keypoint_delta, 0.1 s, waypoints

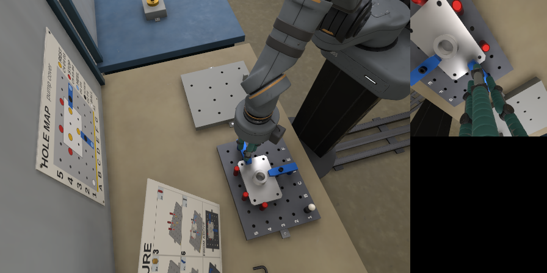R 99 661 305, 0 100 -1, -93 -1 -36, 29. Base. Camera 1606, -4 88 47, 100 4 0

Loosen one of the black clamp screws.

R502500496501500467499500533 B499500500
